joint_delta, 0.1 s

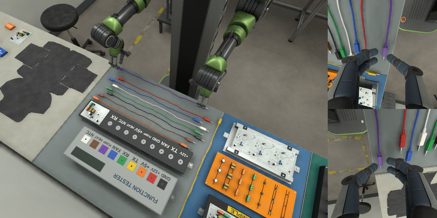R joints 10 -23 106 -11 -114 -11, 256 -278 48, 13 -8 -99, 99 3 13, 19, tips 0 -19 145, 12 18 146, -12 18 146. L joints -5 -24 107 -1 -113 7, 258 222 47, 16 9 -98, -99 0 -16, 20, tips 0 19 146, 12 -18 147, -12 -18 147. Torso joints 778. Base. Camera 682 239 796, -37 -21 -91, -47 88 -1

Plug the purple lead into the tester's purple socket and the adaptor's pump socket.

R499502492502503507501t500500500 L500506489501498500501t500500500i500500500m500500500 B500500500
